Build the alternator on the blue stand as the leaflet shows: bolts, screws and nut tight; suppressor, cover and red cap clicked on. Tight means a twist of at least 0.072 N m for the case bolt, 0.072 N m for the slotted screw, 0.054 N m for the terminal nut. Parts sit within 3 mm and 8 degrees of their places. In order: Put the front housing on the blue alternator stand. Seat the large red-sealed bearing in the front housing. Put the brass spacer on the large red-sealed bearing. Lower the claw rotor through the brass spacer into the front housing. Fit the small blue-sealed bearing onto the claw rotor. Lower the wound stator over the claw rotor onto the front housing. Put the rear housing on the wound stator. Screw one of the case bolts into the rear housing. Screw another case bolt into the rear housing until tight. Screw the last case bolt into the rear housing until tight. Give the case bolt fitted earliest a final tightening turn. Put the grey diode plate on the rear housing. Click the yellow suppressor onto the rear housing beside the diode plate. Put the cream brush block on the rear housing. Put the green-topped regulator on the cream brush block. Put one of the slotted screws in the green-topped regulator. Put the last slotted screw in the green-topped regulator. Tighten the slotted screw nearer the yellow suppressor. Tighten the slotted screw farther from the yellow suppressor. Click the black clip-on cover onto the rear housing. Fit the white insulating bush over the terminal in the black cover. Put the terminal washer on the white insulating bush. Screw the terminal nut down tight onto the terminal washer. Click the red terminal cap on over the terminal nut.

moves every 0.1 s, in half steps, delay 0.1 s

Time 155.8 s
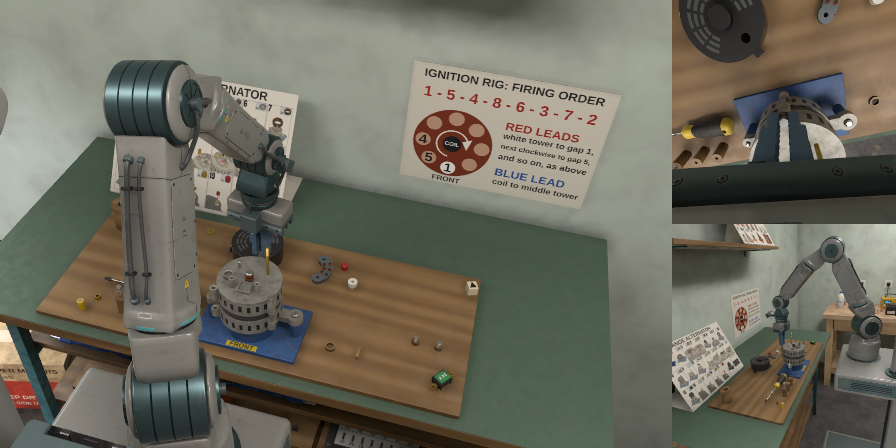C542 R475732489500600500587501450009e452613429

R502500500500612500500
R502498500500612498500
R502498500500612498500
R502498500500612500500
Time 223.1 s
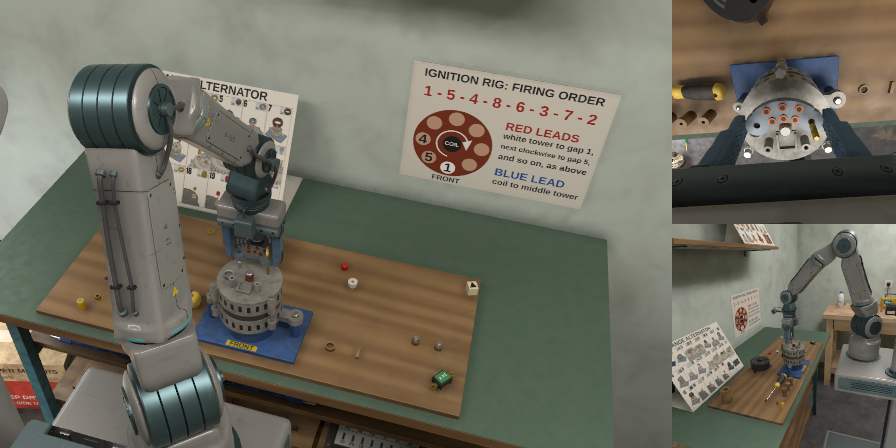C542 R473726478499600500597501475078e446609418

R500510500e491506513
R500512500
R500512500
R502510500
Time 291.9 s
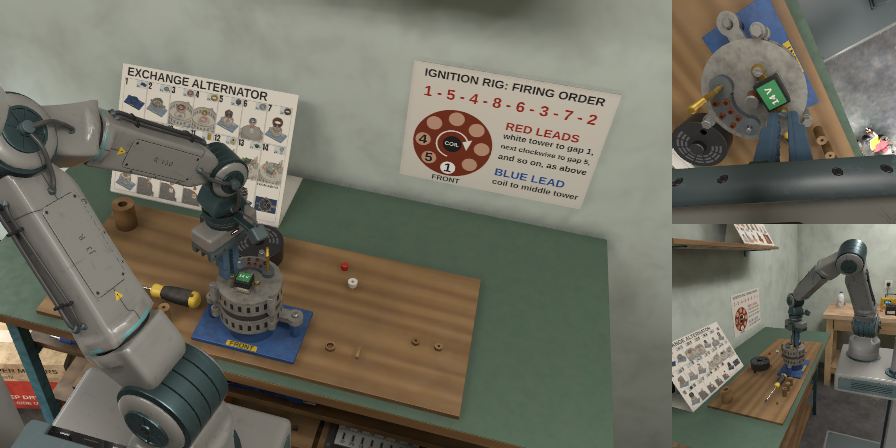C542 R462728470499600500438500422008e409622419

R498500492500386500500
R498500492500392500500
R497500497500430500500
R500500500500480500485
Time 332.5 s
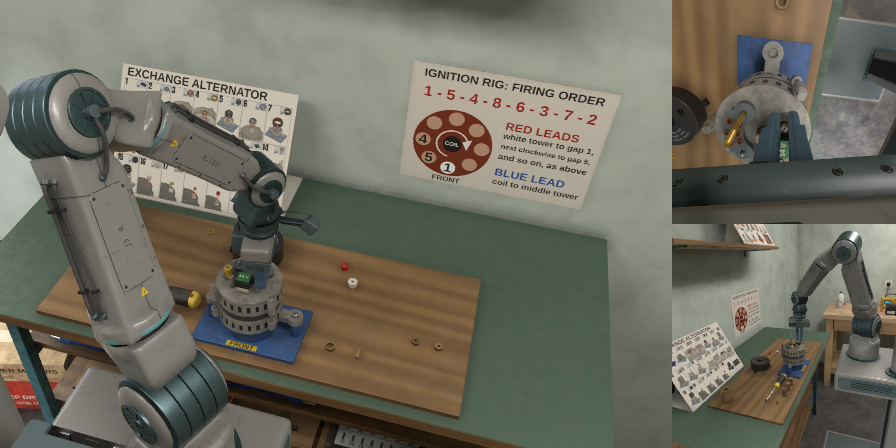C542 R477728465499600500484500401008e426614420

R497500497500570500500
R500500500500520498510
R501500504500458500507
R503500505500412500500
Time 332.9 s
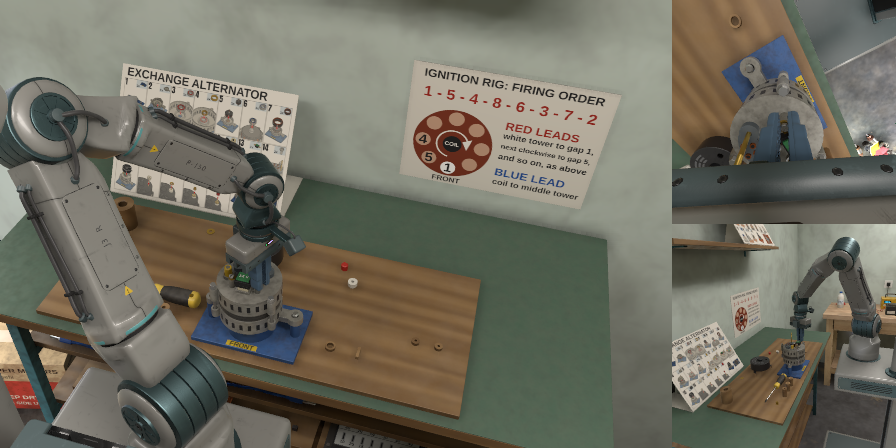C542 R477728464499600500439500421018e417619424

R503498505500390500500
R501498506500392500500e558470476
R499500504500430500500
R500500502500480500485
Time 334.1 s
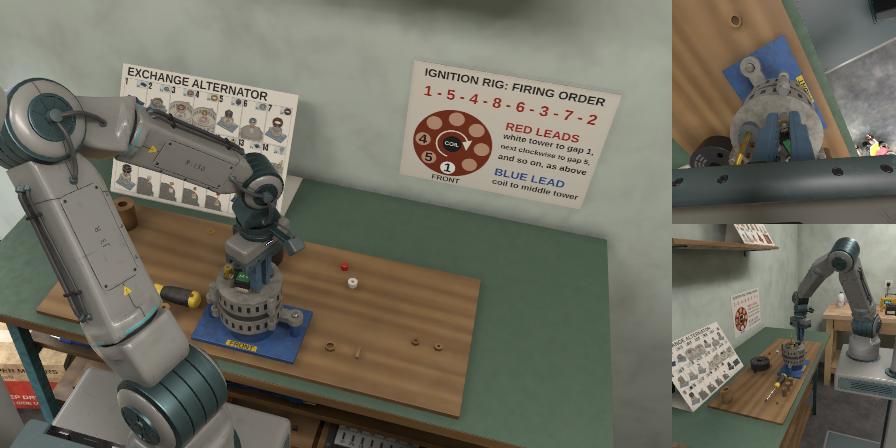C542 R477728464500600500439500421018e416619424

R503498505500390500500
R501498506500392500500
R499500504500430500500
hold
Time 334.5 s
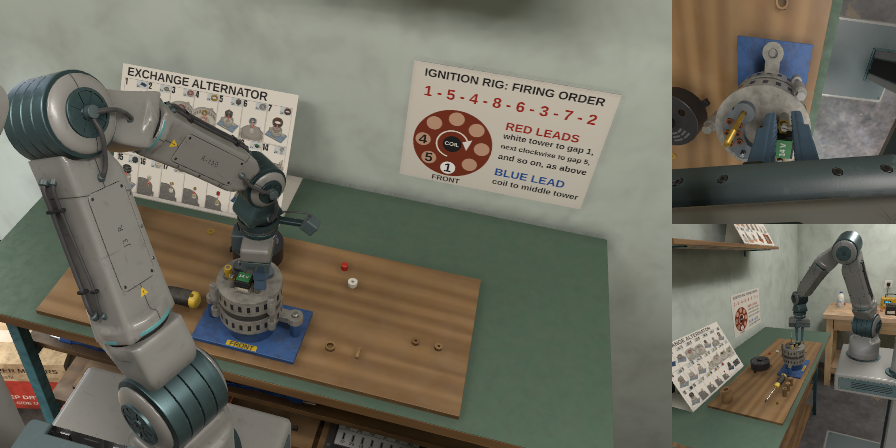C542 R477728465499600501503501400015e429612419

R500500500500496500500
hold
hold
R500500498498546500485e468516514
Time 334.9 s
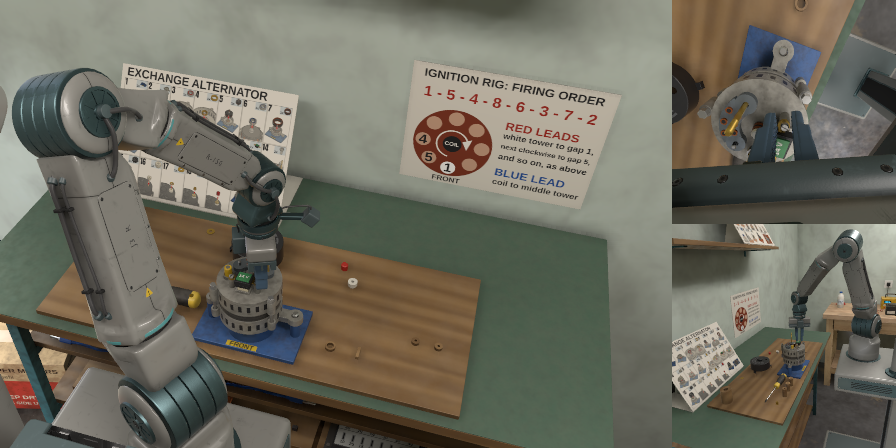C542 R477728466499600501515501401015e431611418

R499500494498592500500
R496500493500614500500
R497500495502608500500
R497500497500570500500
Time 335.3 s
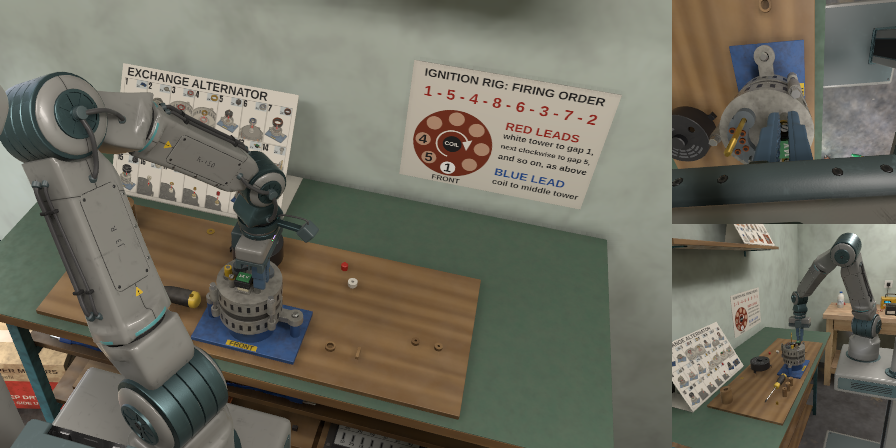C542 R477728465499600500465500406008e422616421

R498500500500520500510
R501500504500460500507e517488494
R501500506500412500500
R503500505500388500500
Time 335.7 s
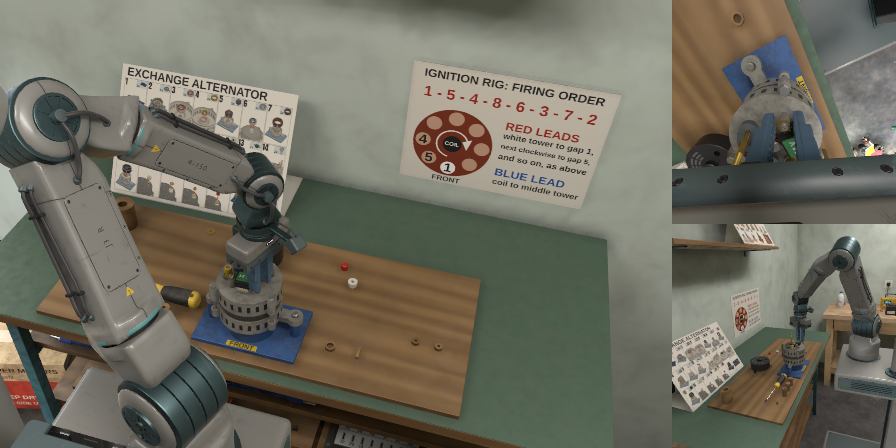C542 R477728464499600500447500415014e419618423

R503500505500392500500
R501498504500430500500
R499498502500480500485
R500500498500542500500e472514513
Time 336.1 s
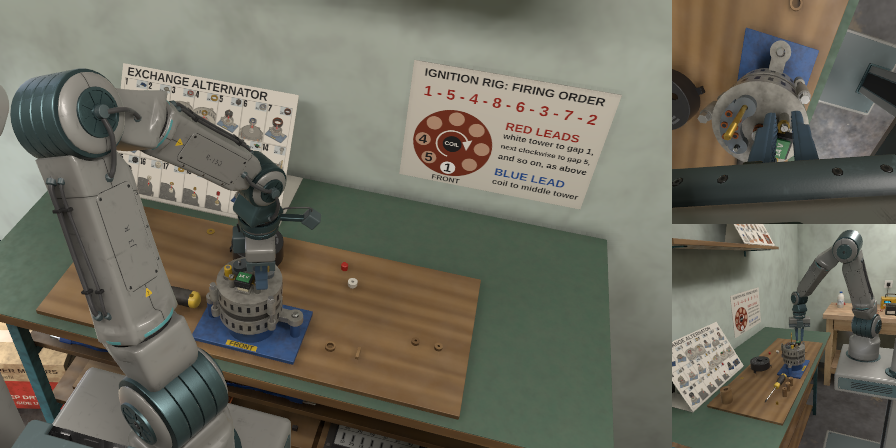C542 R477728466499600500513500401015e430612418

R499500494500588500500
R499500494500612500500
R497500495500608500500
R497500497500570500500
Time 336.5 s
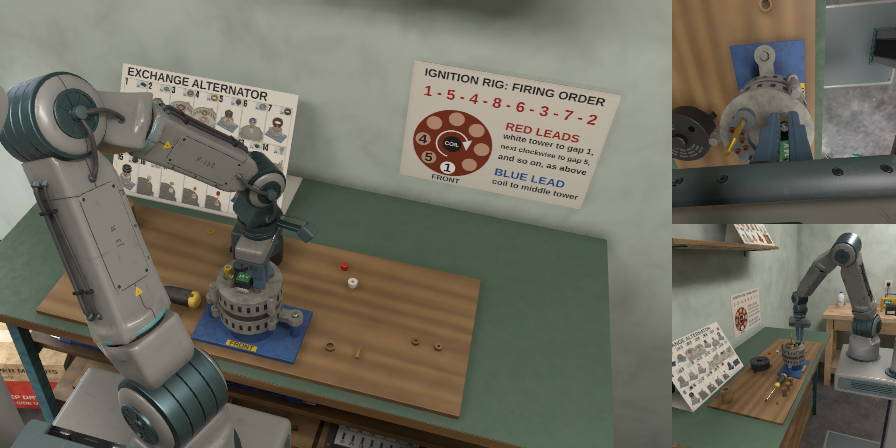C542 R477728465499600500465500406008e422616422

R498500500500520500510
R501500504500460500507
R503500505500412500500e547470480
R503500505500390500500
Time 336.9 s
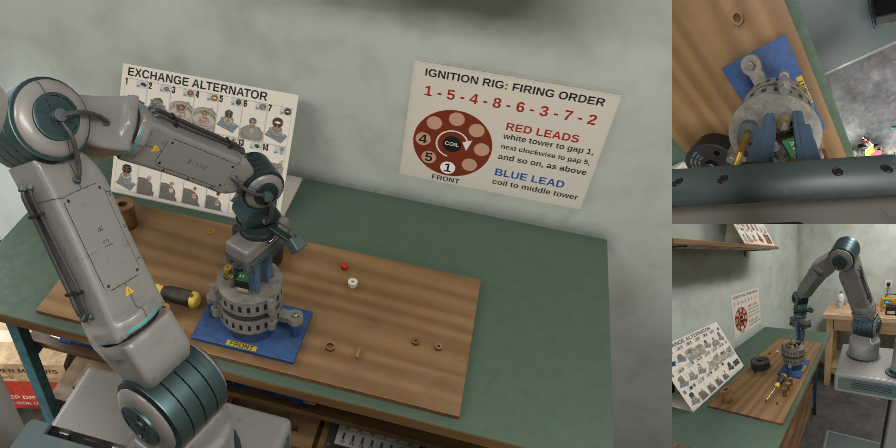C542 R477728465499600500448500415015e419618423

R501500506500392500500
R501500504500430500500
R502498501500480500485
R499500496500542500500
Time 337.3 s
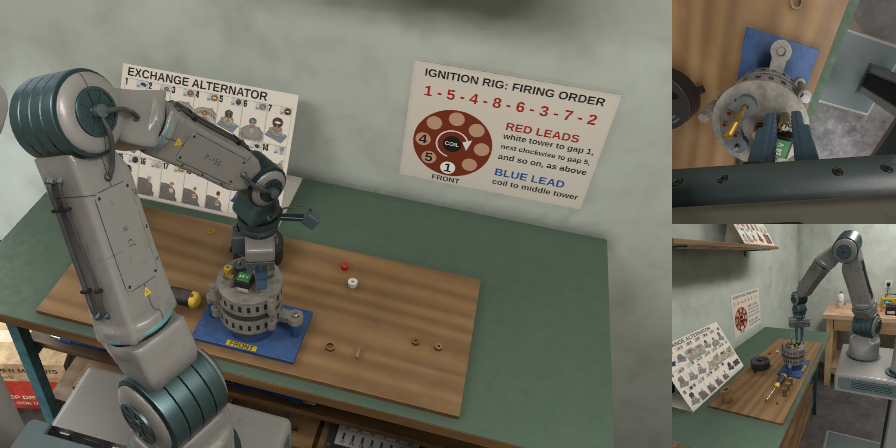C542 R477728466499600500513500401015e430612419

R499500494500588500500
R497500495500610500500e429538530
R497500495500608500500
R497500497500570500500
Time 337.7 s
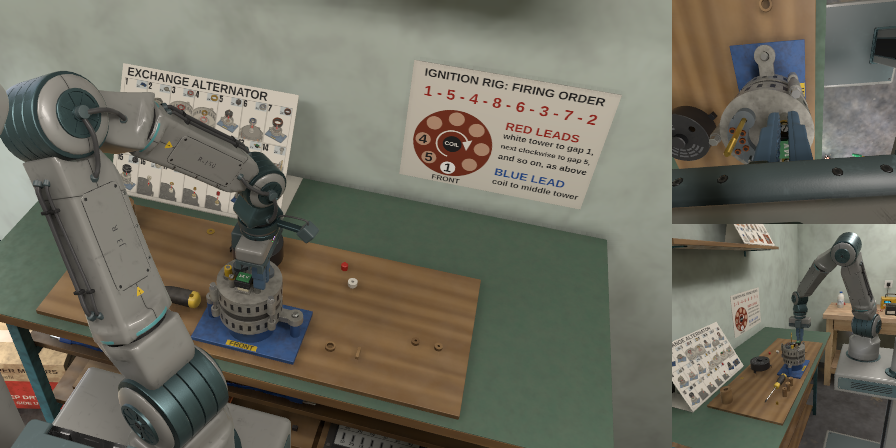C542 R477728465499600500465500406008e422616422

R498500500500520500510
R501500504500460500507
R503500505500412500500
R503498505500388500500
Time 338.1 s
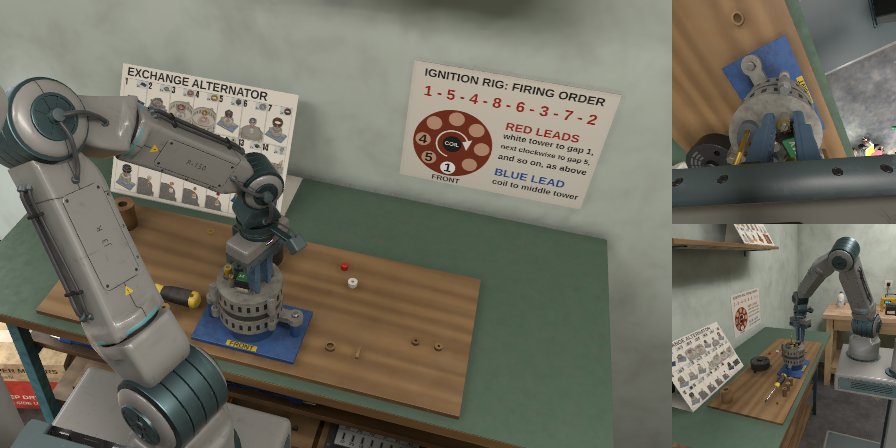C542 R477728465499600500447500415015e418618423

R503498505500392500500
R499500504500432500500
R500500502500480500485
R500500498500540500500e470514511
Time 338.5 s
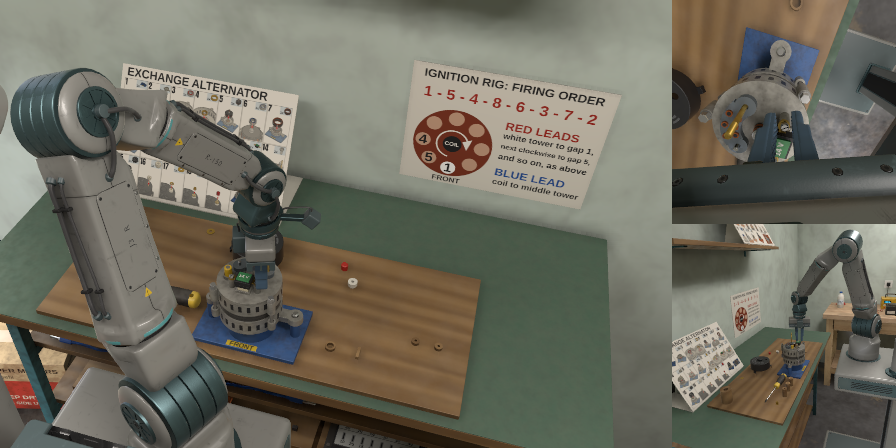C542 R477728466499600500513500401015e430611418

R499500494500588500500
R499500494500612500500
R497500495500608500500
R497500497500570500500
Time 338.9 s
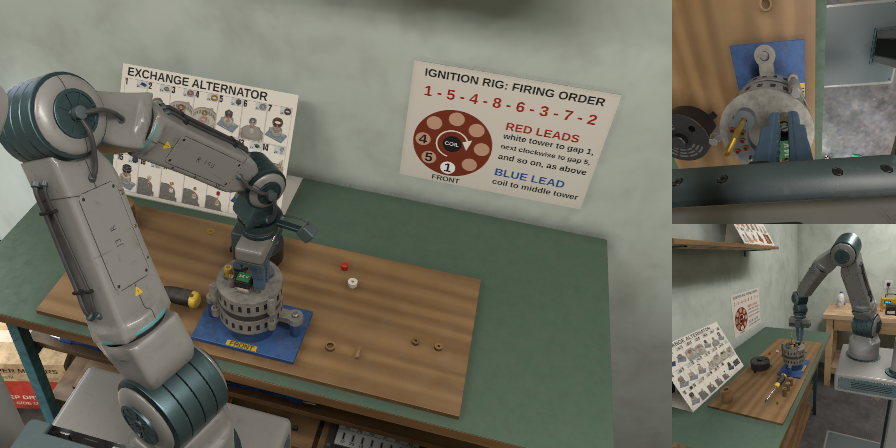C542 R477728465499600500465500406008e422616422

R500500500500522498510
R501500504500460500507
R503500505500412500500
R503498505500388500500
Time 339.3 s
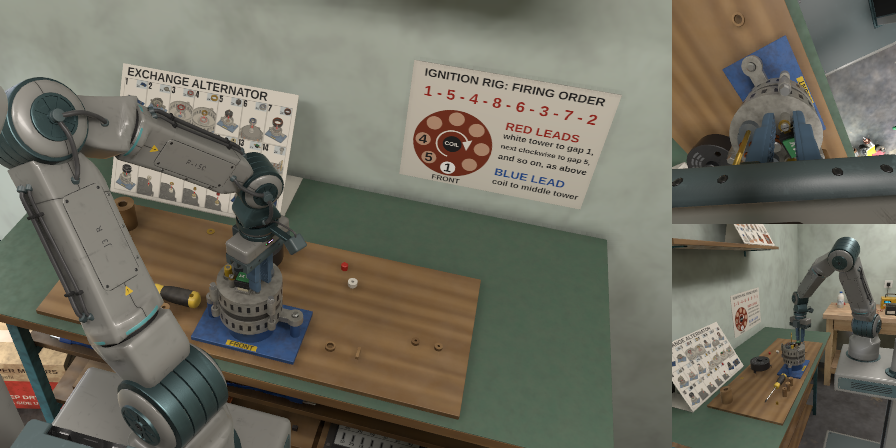C542 R477728465500600500447500415018e418618423

R501498506500392500500e556470476
R499500504500430500500
R500500500500480500485
R501500496500542500500
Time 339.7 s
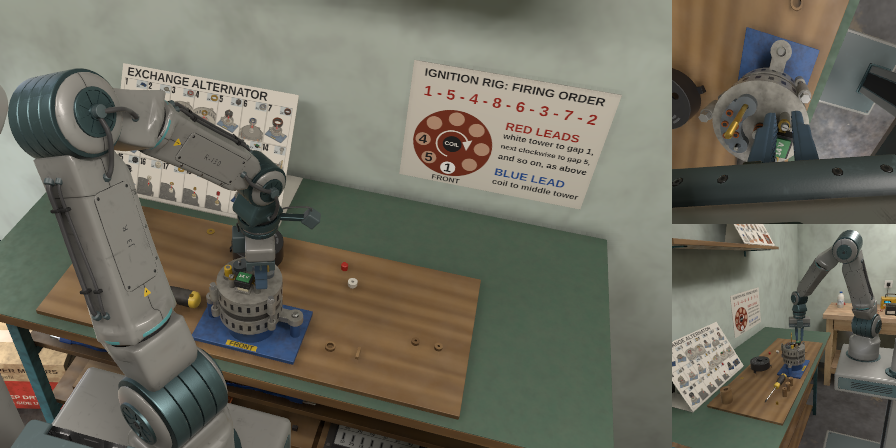C542 R477728466499600501513501401015e430612419

R501500494500588500500
R499500494498612500500
R499500494500608500500
R499500496500570498500
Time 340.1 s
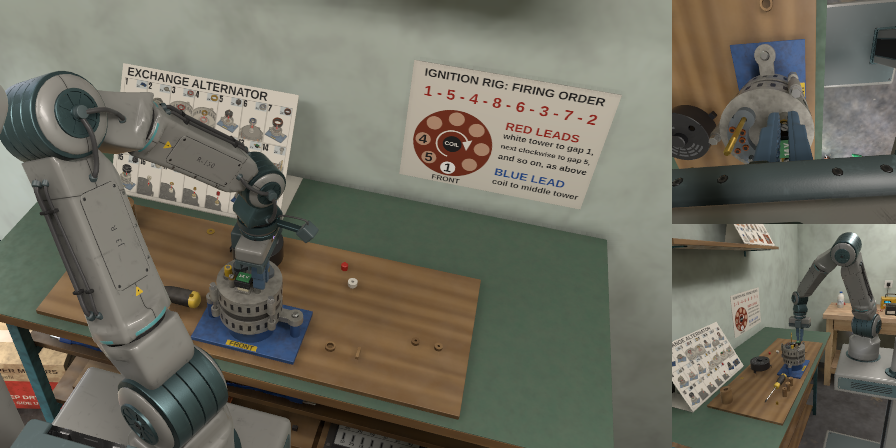C542 R477728465499600500465500406008e422616422

R500500500500522498510e479514507
R502500501500460500507
R503500505500412500500
R503500505500390500500
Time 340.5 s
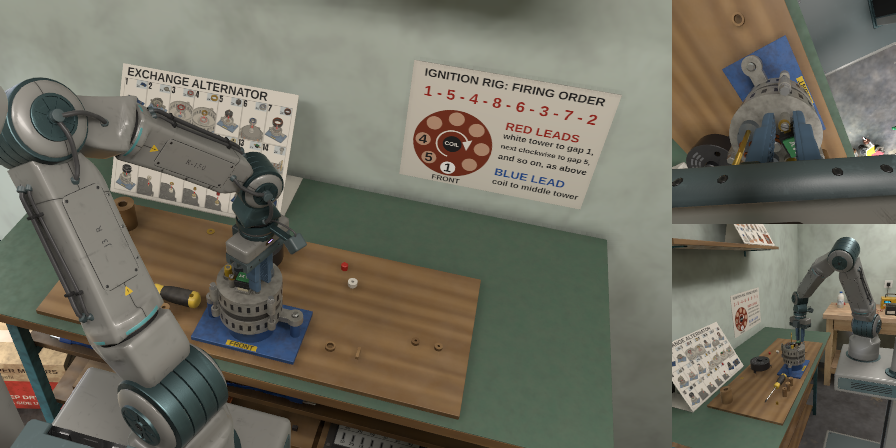C542 R477728465500600500448500415016e418618423

R501500506500392500500e558470477
R499498504500430500500
hold
R500500500500496500500
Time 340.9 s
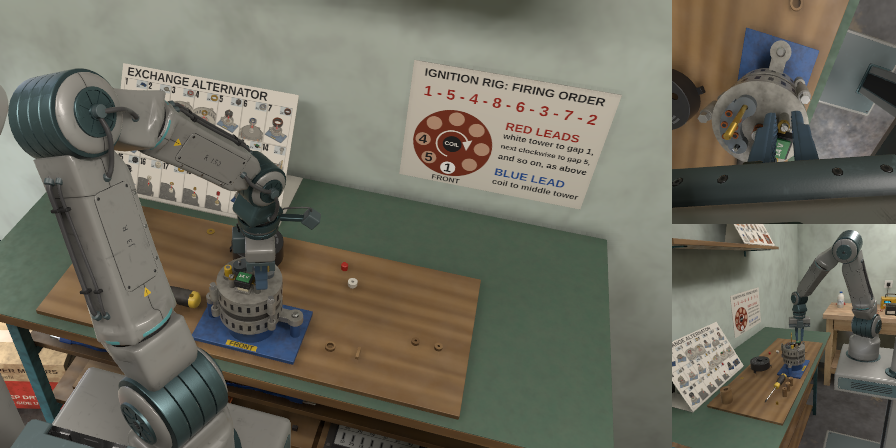C542 R477728466499600500513500401015e430612419

hold
hold
R499500496500546500485
R499500494500592500500
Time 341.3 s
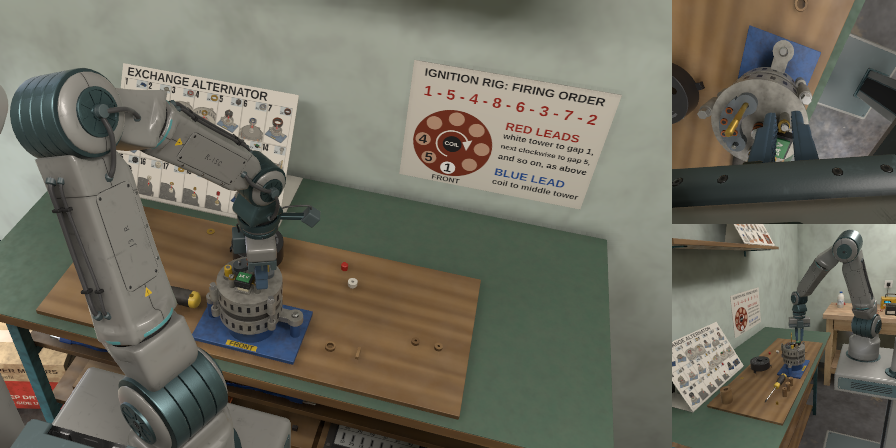C542 R477728466499600500515501401015e430612418

R497500495500614500500
R497500495500608500500e434542533
R502500501500472500500
R503500503
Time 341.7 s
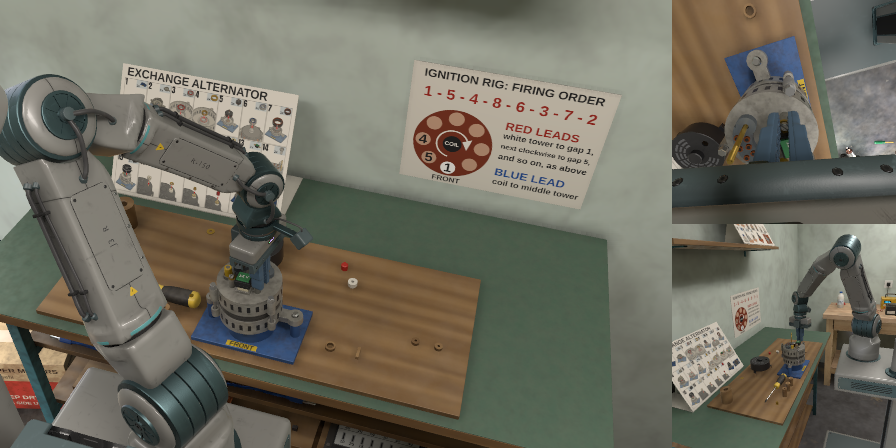C542 R477728464499600500448500415008e418618423

hold
hold
hold
R502500500500498500510
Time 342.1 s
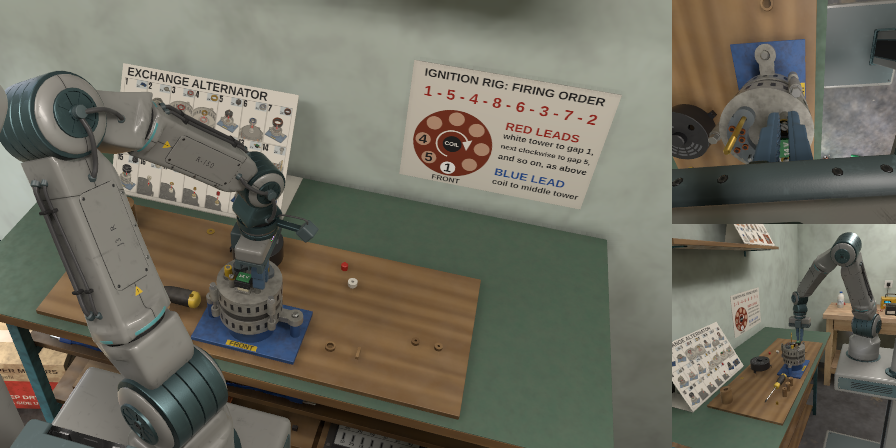C542 R477728465500600500476500403008e424615421

R502500500500498500507
hold
hold
R500492500
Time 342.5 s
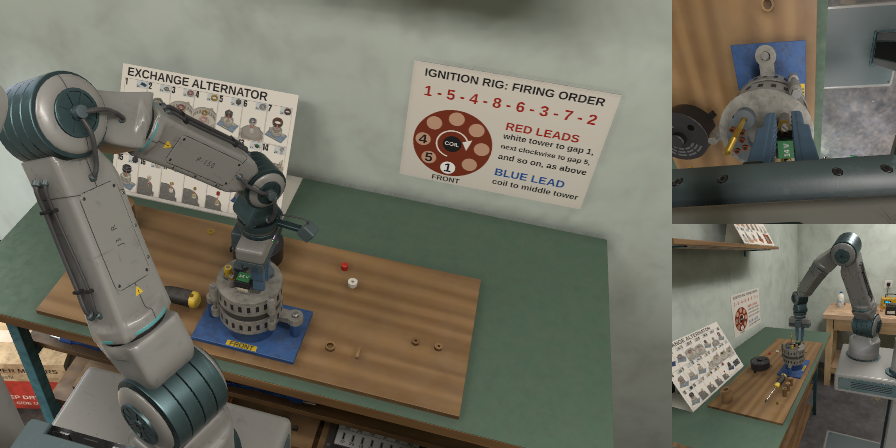C542 R477728465499600500477500403015e424615421

R500466500
R499440504
R498430517
R495440540
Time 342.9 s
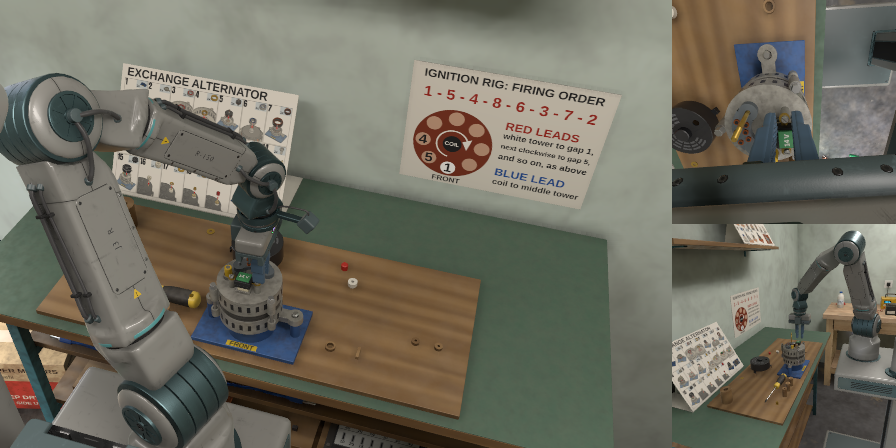C542 R477721465500600501477500403015e423613416

R493466574
R491494597500502500529
R489522608
R490544603500502500500e488558596
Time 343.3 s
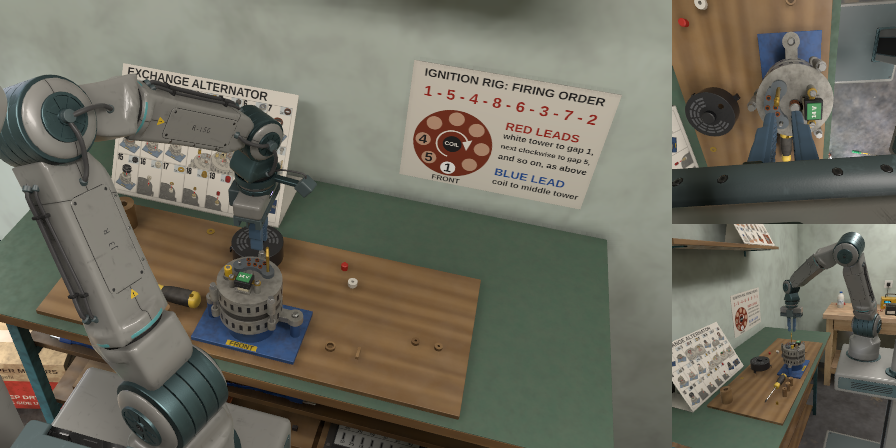C542 R475713478500600500477500403026e421616421

R491562597
R492572593
R491576591
R492576586502502500500
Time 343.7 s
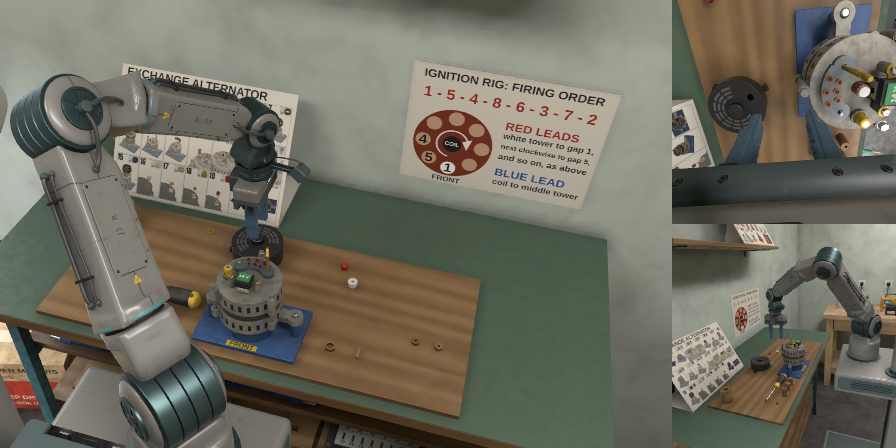C542 R473725499500600500476499403044e419628440

R491572582
R493564574e505568561
R496556559
R495546540
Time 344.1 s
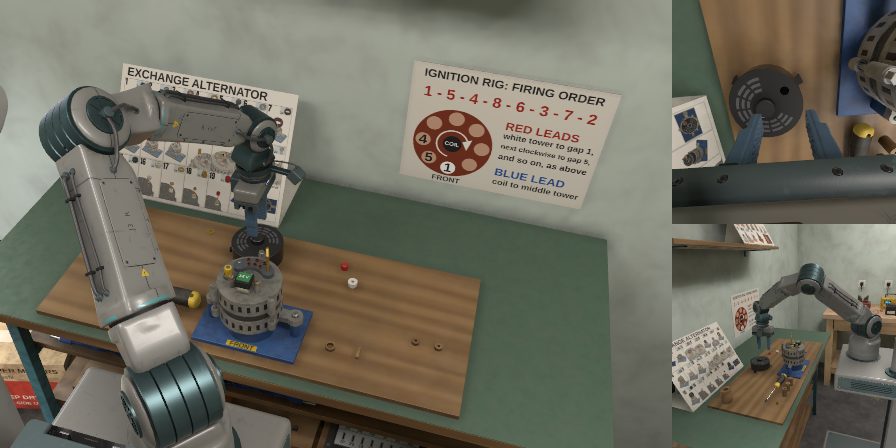C542 R471739515500600499475499403044e420642455

R497534519
R499522506
hold
hold
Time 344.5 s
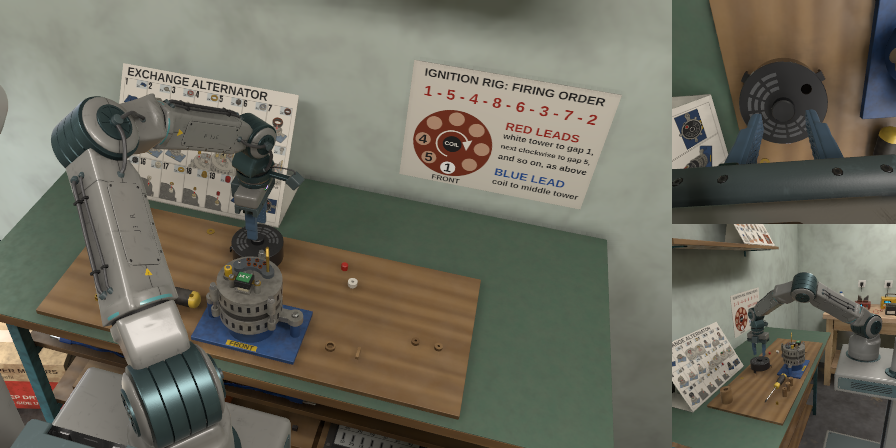C542 R470747521500600500475500403044e420649460

hold
R500520500
R500538500
R500538500
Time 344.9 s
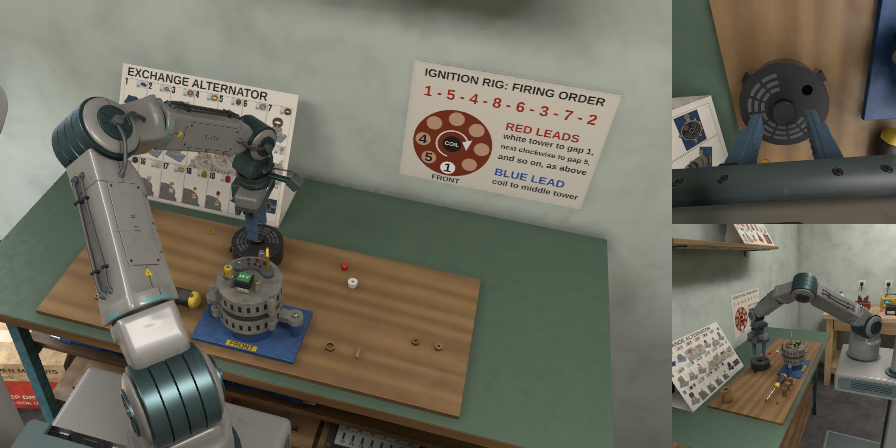C542 R470748521500600500475500403044e421649460

R500524500
R500510500
hold
hold
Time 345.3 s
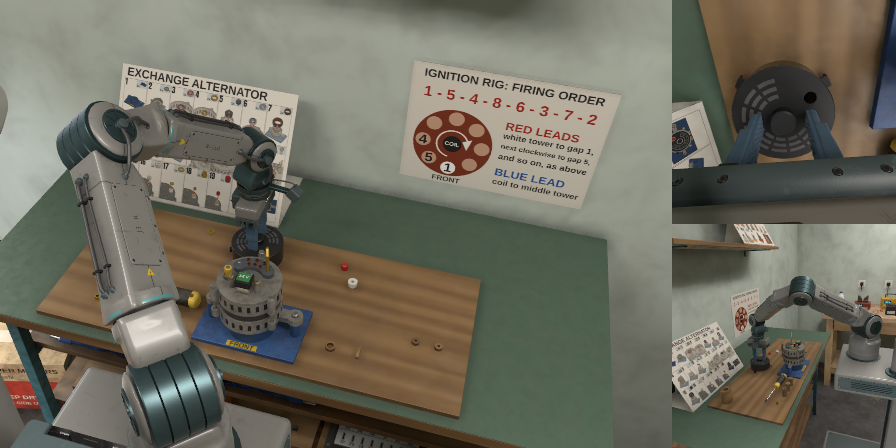C542 R470754521500600500475500403044e421652462

R500500500500500500470
hold
hold
hold
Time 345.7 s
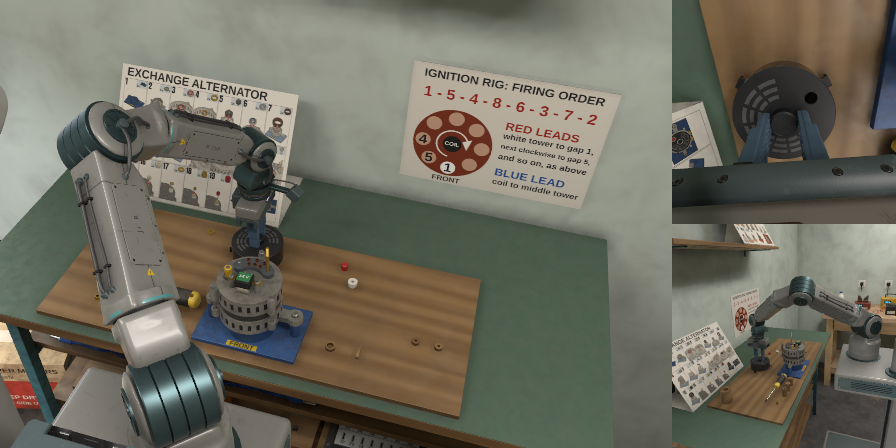C542 R470754521500600500475500403027e421652462

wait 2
R501470494500496500500
R501438487500488500500e496462474
R500408473500474502500e498440457
R500400459498462500500
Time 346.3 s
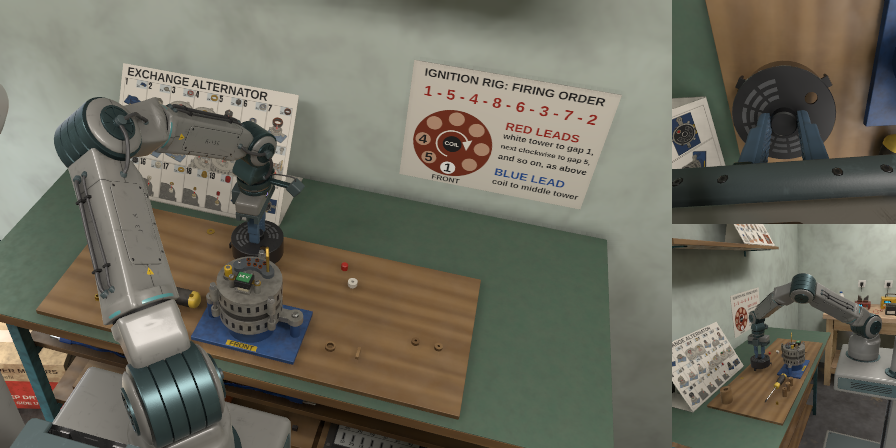C542 R470748520500600501479501402027e421648459

R500394451498454500500
R502394448500450500500
R501396444500446500500
R501402436498440500500e520422415
